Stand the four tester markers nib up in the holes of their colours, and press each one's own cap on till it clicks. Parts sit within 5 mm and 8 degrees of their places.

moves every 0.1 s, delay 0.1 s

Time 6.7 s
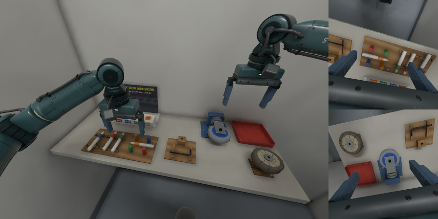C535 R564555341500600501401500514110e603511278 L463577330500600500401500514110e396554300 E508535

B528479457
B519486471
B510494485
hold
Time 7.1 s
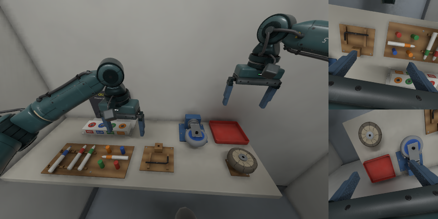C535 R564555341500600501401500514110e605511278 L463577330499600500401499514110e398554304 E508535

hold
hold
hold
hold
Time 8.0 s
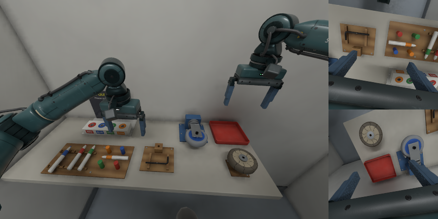C535 R567554340500600501401500516110e607511276 L465576331500600501401500516110e401554307 E510535

E603515
E621518
E622518
E604515
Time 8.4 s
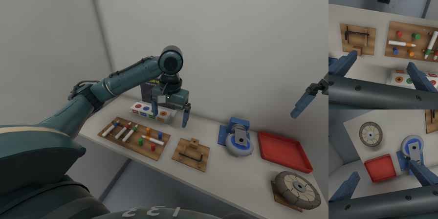C538 R606553303500600501416500555110e617510228 L509575336500600501416500555110e441552341 E534539

E570510
hold
hold
hold
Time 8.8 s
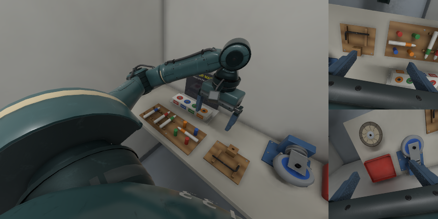C541 R623552268501600501436500577110e611509194 L540574328500600501436500577110e477551353 E551541

hold
hold
hold
L495504505500507498460e486496503
L491507510500514495460e472492505
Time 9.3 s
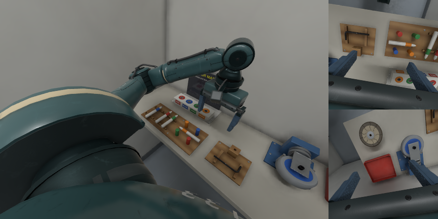C541 R623552267501600501437500578110e611509193 L541574328501600501438500578109e478551353 E551541

L489508512500517494460e466488505
L490508511499518494460e467489503
L491508511499519494460
L490508510499519494460
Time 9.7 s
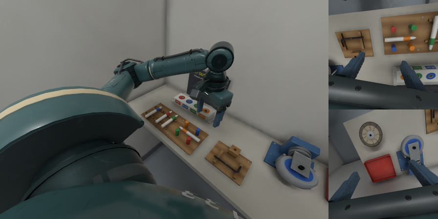C541 R623552267501600501437500578110e611509193 L537577332508600499456504590078e466547355 E551541

L490508510500518494463
L490507510500518494500
L490507510500519494500
L490508510499519494500
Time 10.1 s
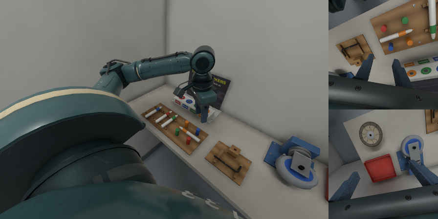C541 R623552267501600501437500578110e611509193 L533581337517598495486507599037e454547354 E551541

L490508511499518494500
L490508511499518494500
L491508510500519493500
L491509509500519493500
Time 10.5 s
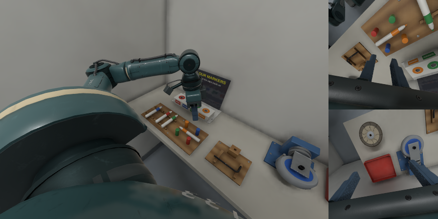C541 R623552267501600501437500578110e611509193 L528584342523597488514509599032e443547352 E551541

L491510508500518494500
L491511507500518494500
L492513507500519494500
L493514506499519494500
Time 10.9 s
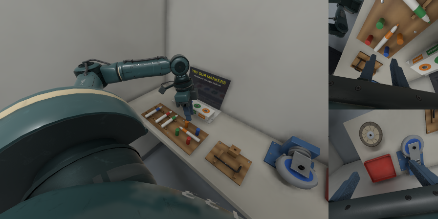C541 R623552267501600501437500578110e611509193 L525589345528594481541506591032e436545349 E551541

L495515504499518494500
L496516502500518494500
L498518501500516495500
L499519500500513496500
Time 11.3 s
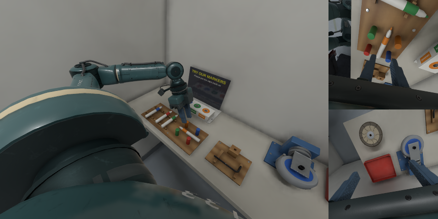C541 R623552267501600501437500578110e611509193 L523595346530592473564502577032e433545347 E551541

L500512500500508497500
hold
L500500500
hold
L500502499
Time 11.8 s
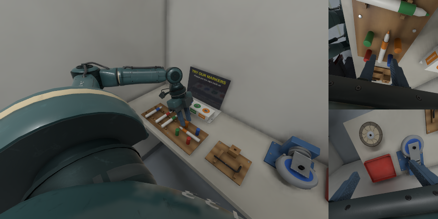C541 R623552267501600501437500578110e611509193 L523600347530590470571500570032e433547347 E551541

L502509497
L505518494
L506522493501500501500
L506521493
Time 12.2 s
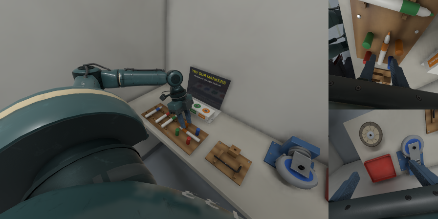C541 R623552267501600501437500578110e611509193 L523603345530590470571500570032e434548348 E551541

L506518494
L505515495
L504512496
L503509497
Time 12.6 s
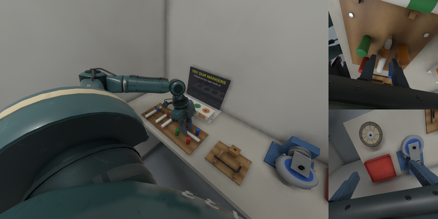C541 R623552267501600501437500578110e611509193 L526611343529591470571500570032e436552348 E551541

L501505498
hold
hold
hold
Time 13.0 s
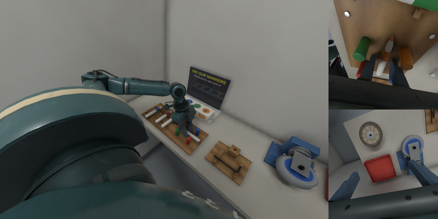C541 R623552267501600501437500578110e611509193 L527614342529591471571500570032e437553348 E551541

L500499500500500500468
hold
hold
hold
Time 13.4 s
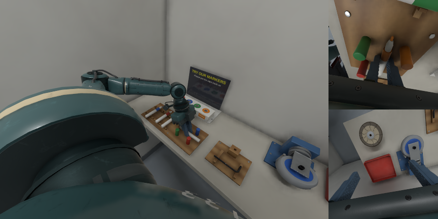C541 R623552267501600501437500578110e611509193 L527614342529591471571500570015e437553348 E551541

hold
hold
L500493500
L500479501
L500468501502501500500
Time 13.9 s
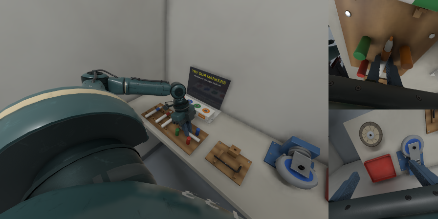C541 R623552267501600501437500578110e611509193 L527613342529591471571500570014e437553348 E551541

L500464501506503501500
L499469502510506503500
L499477503514508504500
L500482504516509504500
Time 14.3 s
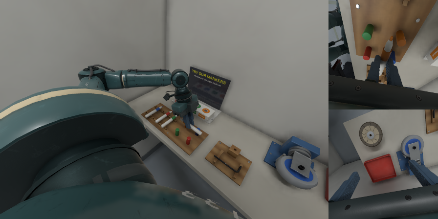C541 R623552267501600501437500578110e611509193 L526599342526594477574496567014e437549349 E551541

L500483504516509504500
L500484504516509504500
L502484505516509504500
L504485506517509504500
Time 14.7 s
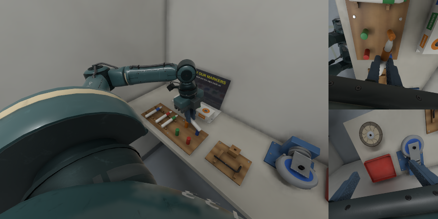C541 R623552267501600501437500578110e611509193 L526591344519598497583486555014e442549351 E551541

L507485507517509503500
L509487508516509503500
L511489510516508504500
L513492511517508504500
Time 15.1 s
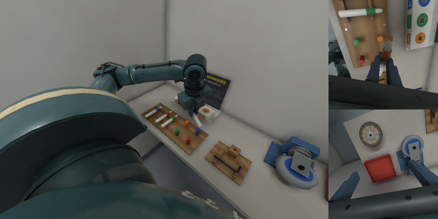C541 R623552267501600501437500578110e611509193 L529585347515597518590479539014e449549353 E551541

L514494511517509504500
L515497511517509504500
L515499511516509504500
L515500512516509504500
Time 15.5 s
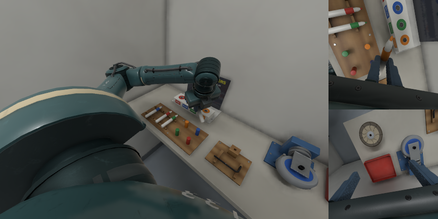C541 R623552267501600501437500578110e611509193 L535582352512591540595477522014e459550354 E551541

L515500512517509504500
L514500512517509503500
L514501513517509503500
L513502513516509504500
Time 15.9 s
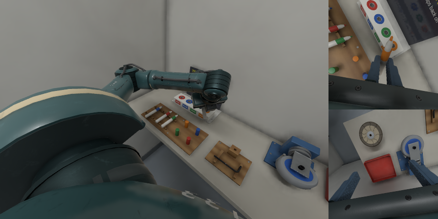C541 R623552267501600501437500578110e611509193 L541582357514579559598480504014e465551354 E551541

L513502514516509504500
L512502514516509503500
L511503514517509503500e503498500
L511504514517509504500
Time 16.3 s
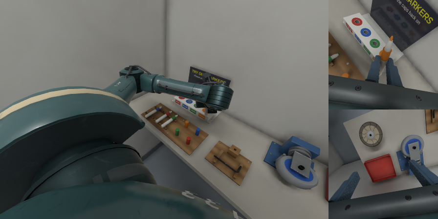C541 R623552267501600501437500578110e611509193 L546583363518564575598487487014e468551354 E551541

L511504514516509504500
L510506515514507503500
L511508517510505502500
L509508514506504501500
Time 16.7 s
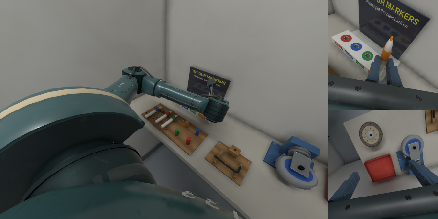C541 R623552267501600501437500578110e611509193 L551585369525546585596497473014e470552354 E551541

L505504507
hold
hold
hold
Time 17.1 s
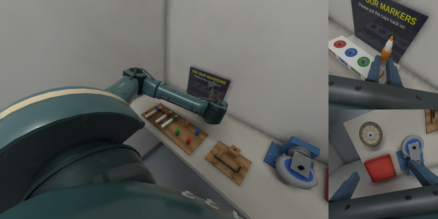C541 R623552267501600501437500578110e611509193 L553587373527542586595500470014e470553354 E551541

L500503504501499500500
L501507508
L501509508501500500500
L501509505
L500509503
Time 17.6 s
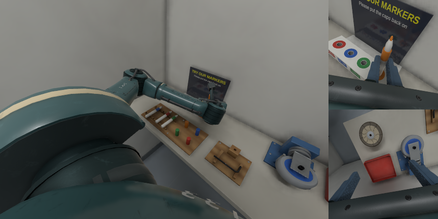C541 R623552267501600501437500578110e611509193 L554589375527541587596500471014e470553354 E551541

L500510500
L500513500
L500517500
L500518500
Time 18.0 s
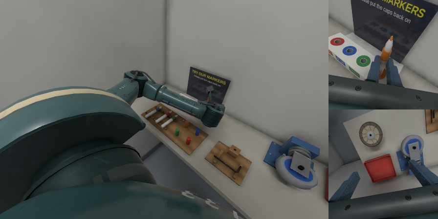C541 R623552267501600501437500578110e611509193 L554594376527541587596500470014e470555353 E551541

L500516500
L500509500
hold
hold
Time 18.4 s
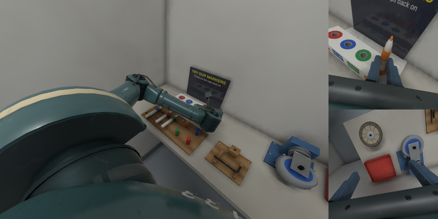C541 R623552267501600501437500578110e611509193 L554600376527541587596500471014e471558352 E551541

hold
L500500500500500501517
hold
L500500500500500500500
hold
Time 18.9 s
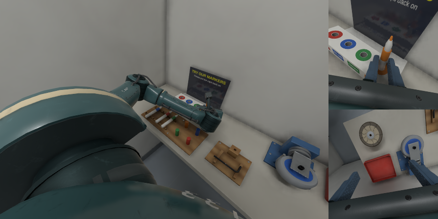C541 R623552267501600501437500578110e611509193 L554600376527541587596501470024e471558352 E551541

hold
hold
L499498495498502500500
L496495487495506501500
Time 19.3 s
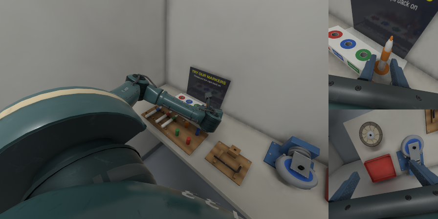C541 R623552267501600501437500578110e611509193 L554600376527541587596500470031e471558352 E551541

L492492483492510501500
L489493485489512501500
L488495489487513502500
L486496492485514502500
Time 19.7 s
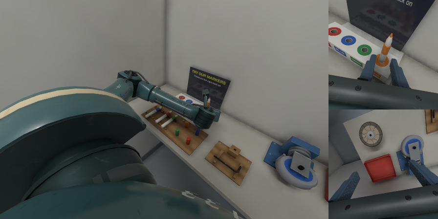C541 R623552267501600501437500578110e611509193 L551598370537550578591498459031e462554354 E551541

L484496493485513502500
L483496495484512501500
L483496496484511502500
L481496497484510503500
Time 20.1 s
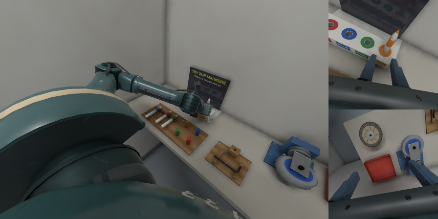C541 R623552267501600501437500578110e611509193 L544596367548567557582489444031e446546352 E551541

L479497497483509504500
L478496498482508505500
L478496498483507507500
L477496497483506509500
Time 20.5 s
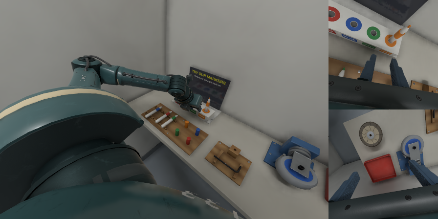C541 R623552267501600501437500578110e611509193 L536595366550580532575478437031e433541348 E551541

L476496497484505510500
L475496498485504512500
L475497498486504514500
L476497497487504515500
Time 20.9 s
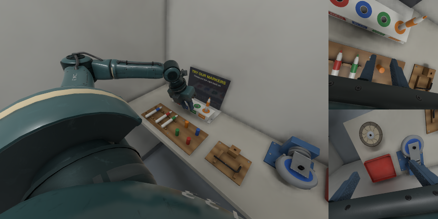C541 R623552267501600501437500578110e611509193 L525593365540591509573474437031e430538347 E551541

L476500498489504516500
L476505499490504517500
L479510499491504518500
L482514499492504518500
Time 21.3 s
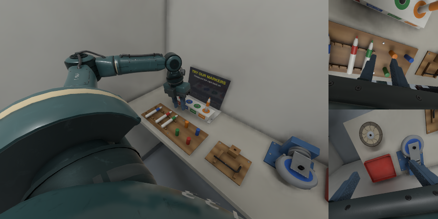C541 R623552267501600501437500578110e611509193 L515593364518598491575480437031e433538348 E551541

L486516499493505518500e522501509
L490517499494506518500
L494518499495507517500
L495521498496506515500
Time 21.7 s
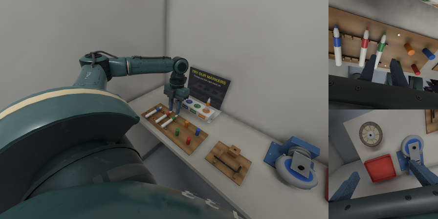C541 R623552267501600501437500578110e611509193 L509598364495598480574491434031e442539352 E551541

L497516499497504510500
L498508500
hold
L500500500500500500500
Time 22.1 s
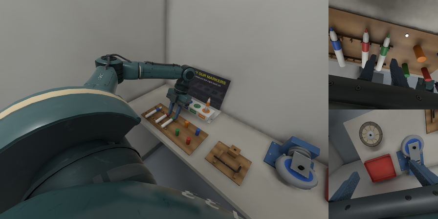C541 R623552267501600501437500578110e611509193 L508605363475594476570500429031e450542354 E551541

hold
hold
L498507499
L496514497501500499500
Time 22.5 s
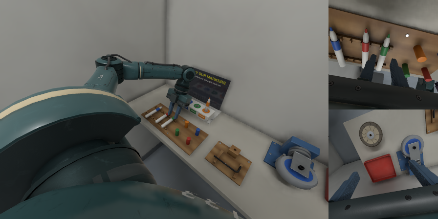C541 R623552267501600501437500578110e611509193 L508605363475594476570500428031e451542354 E551541

L495516497
L496514497
L497511497
L498508498
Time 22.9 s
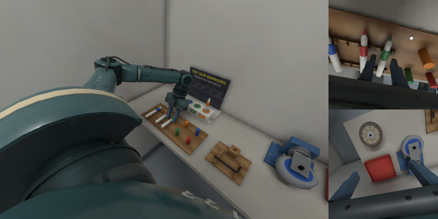C541 R623552267501600501437500578110e611509193 L506611362476594477570500428031e449543353 E551541

L499504499
hold
hold
L500500500
L500500500500500500468
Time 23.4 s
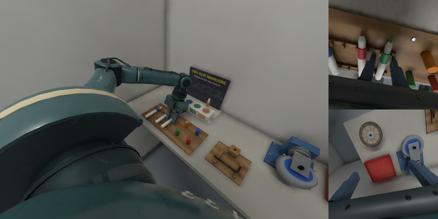C541 R623552267501600501437500578110e611509193 L505613361476594477570500428031e449544353 E551541

hold
hold
hold
hold
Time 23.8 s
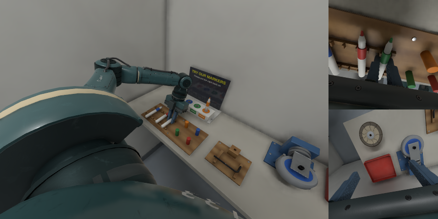C541 R623552267501600501437500578110e611509193 L505613361476594477570500428015e449544353 E551541

hold
L500499500501500499500
L501490501503500497500
L502481502506500494500
L503478502509500490500
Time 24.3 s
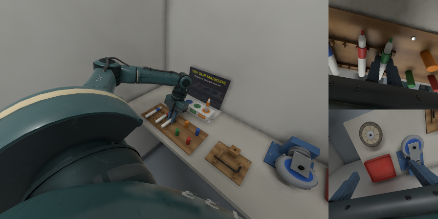C541 R623552267501600501437500578110e611509193 L506612362478595479570500428014e447543353 E551541

L504480503511500488500
L506481504512500487500
L508481505513500487500
L510482506513499486500
